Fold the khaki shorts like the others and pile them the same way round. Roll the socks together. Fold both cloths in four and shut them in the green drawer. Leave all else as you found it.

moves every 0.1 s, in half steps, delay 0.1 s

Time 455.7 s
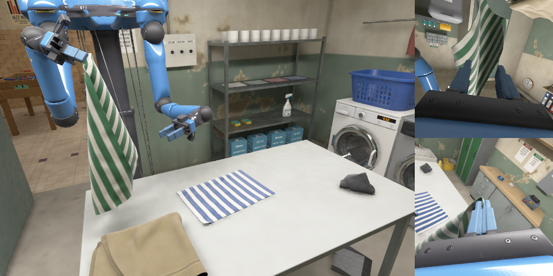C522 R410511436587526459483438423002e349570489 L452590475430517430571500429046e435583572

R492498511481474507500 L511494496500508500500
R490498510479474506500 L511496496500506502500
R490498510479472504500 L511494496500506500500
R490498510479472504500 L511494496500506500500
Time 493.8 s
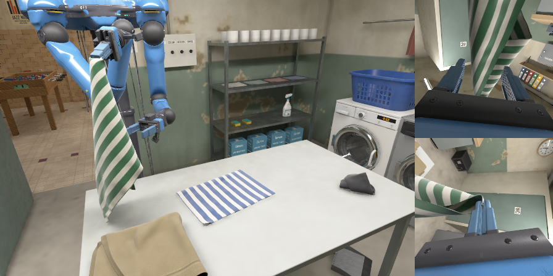C522 R417511436490534407506406465002e387560508 L425584467459500409591500459069e424581596

hold
hold
hold
hold
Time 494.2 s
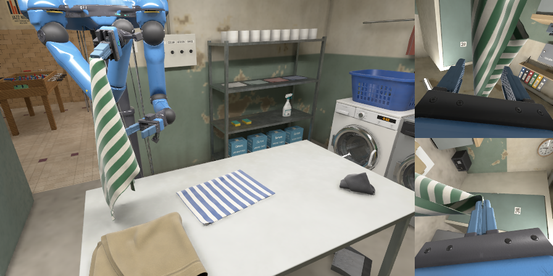C522 R417511436490534407506406465002e387560508 L425584467459500409591500459069e424581596

hold
hold
hold
hold
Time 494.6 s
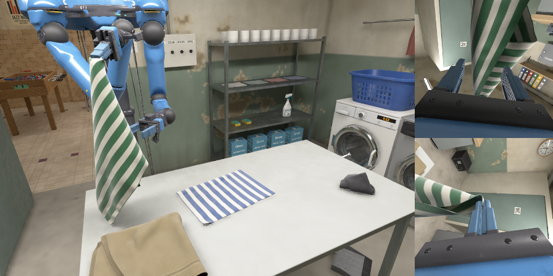C522 R417511436490534407506406465002e387560508 L425584467459500409591500459069e424581596

hold
hold
hold
hold
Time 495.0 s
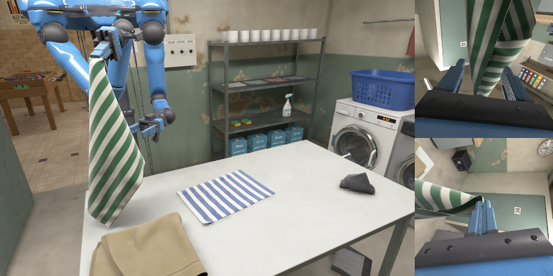C522 R417511436490534407506406465002e387560508 L425584467459500409591500459069e424581596

hold
hold
hold
hold
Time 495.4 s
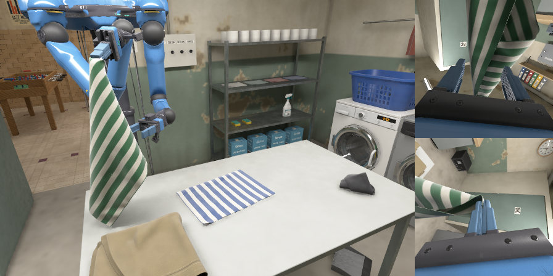C522 R417511436490534407506406465002e387560508 L425584467459500409591500459069e424581596

hold
hold
hold
hold
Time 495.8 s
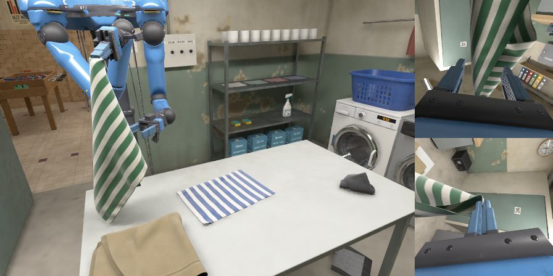C522 R417511436490534407506406465002e387560508 L425584467459500409591500459069e424581596

hold
hold
hold
hold
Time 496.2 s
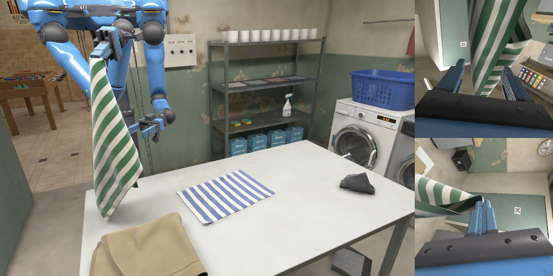C522 R417511436490534407506406465002e387560508 L425584467459500409591500459069e424581596

hold
hold
hold
hold
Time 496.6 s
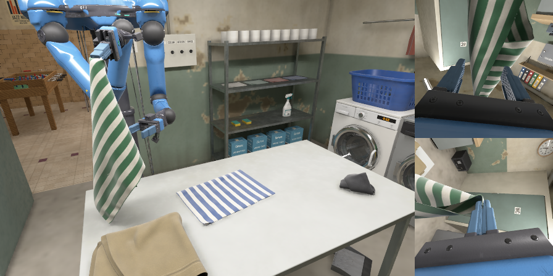C522 R417511436490534407506406465002e387560508 L425584467459500409591500459069e424581596

hold
hold
hold
hold
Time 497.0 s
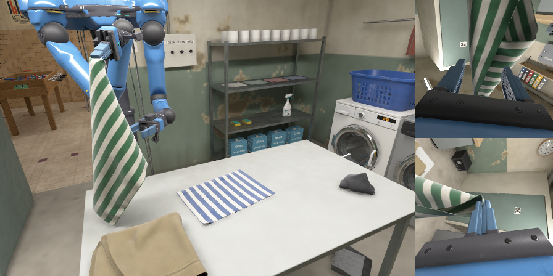C522 R417511436490534407506406465002e387560508 L425584467459500409591500459069e424581596

hold
hold
hold
hold
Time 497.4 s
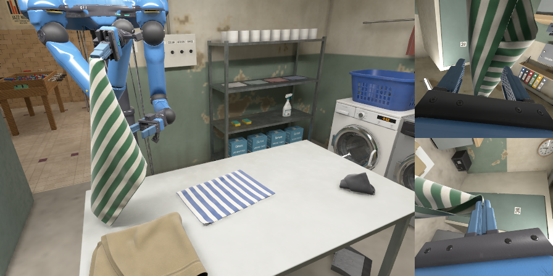C522 R417511436490534407506406465002e387560508 L425584467459500409591500459069e424581596

hold
hold
hold
hold
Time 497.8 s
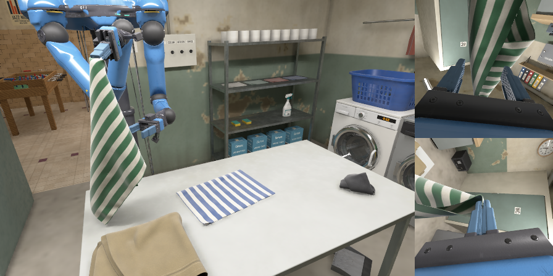C522 R417511436490534407506406465002e387560508 L425584467459500409591500459069e424581596

hold
hold
hold
hold
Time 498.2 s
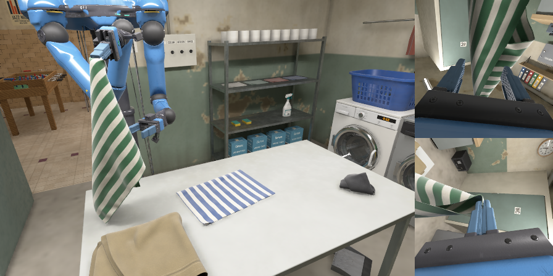C522 R417511436490534407506406465002e387560508 L425584467459500409591500459069e424581596

hold
hold
hold
hold
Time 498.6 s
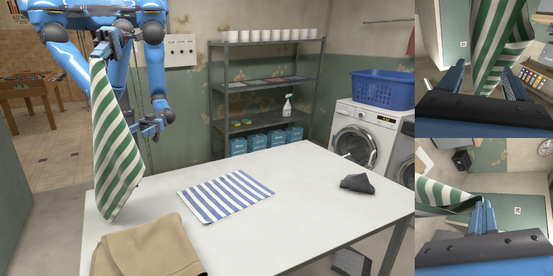C522 R417511436490534407506406465002e387560508 L425584467459500409591500459069e424581596

hold
hold
hold
hold
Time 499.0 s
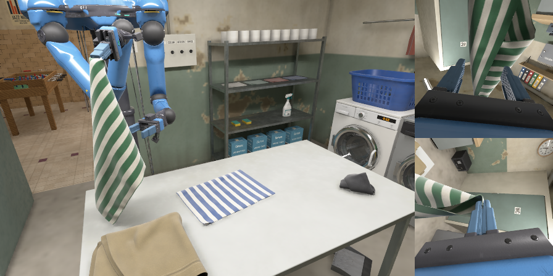C522 R417511436490534407506406465002e387560508 L425584467459500409591500459069e424581596

hold
hold
hold
hold
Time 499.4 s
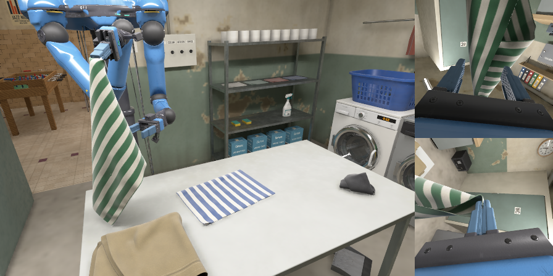C522 R417511436490534407506406465002e387560508 L425584467459500409591500459069e424581596

hold
hold
hold
hold
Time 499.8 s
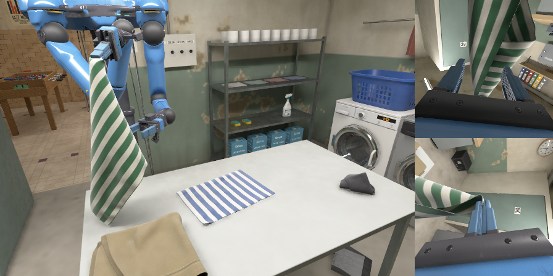C522 R417511436490534407506406465002e387560508 L425584467459500409591500459069e424581596

hold
hold
hold
hold
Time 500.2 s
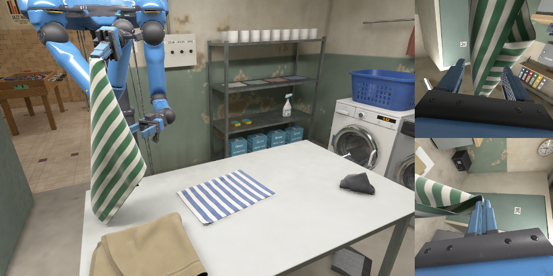C522 R417511436490534407506406465002e387560508 L425584467459500409591500459069e424581596

hold
hold
hold
hold
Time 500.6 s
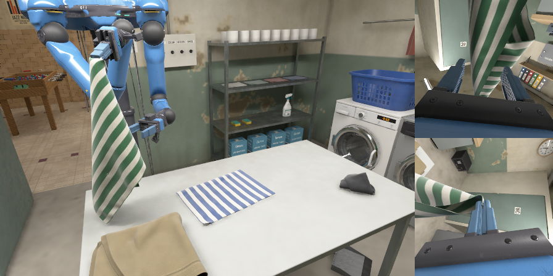C522 R417511436490534407506406465002e387560508 L425584467459500409591500459069e424581596

hold
hold
hold
hold
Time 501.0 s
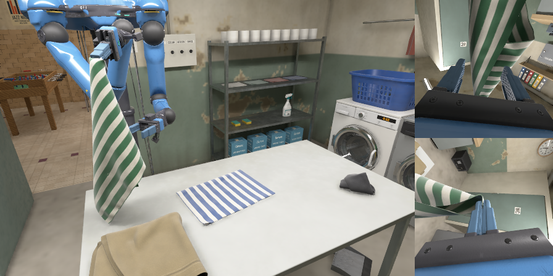C522 R417511436490534407506406465002e387560508 L425584467459500409591500459069e424581596

hold
hold
hold
hold
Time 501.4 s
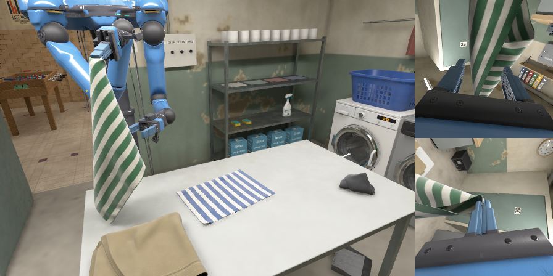C522 R417511436490534407506406465002e387560508 L425584467459500409591500459069e424581596

hold
hold
hold
hold
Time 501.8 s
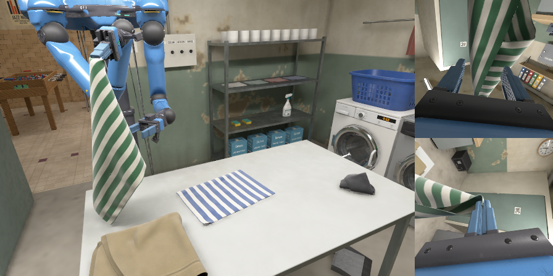C522 R417511436490534407506406465002e387560508 L425584467459500409591500459069e424581596

hold
hold
hold
hold
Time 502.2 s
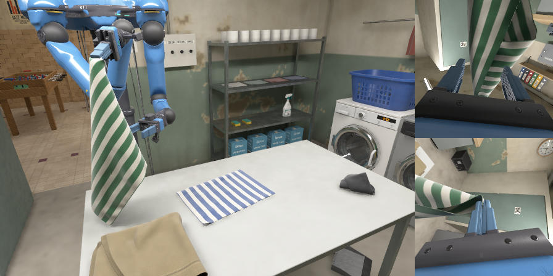C522 R417511436490534407506406465002e387560508 L425584467459500409591500459069e424581596

hold
hold
hold
hold
hold
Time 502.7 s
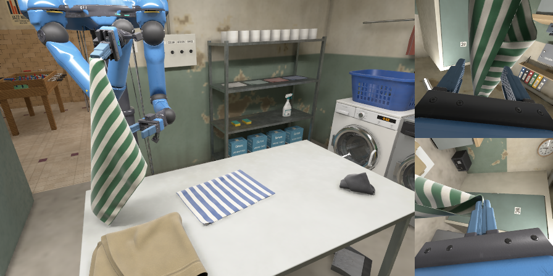C522 R417511436490534407506406465002e387560508 L425584467459500409591500459069e424581596

hold
hold
hold
hold
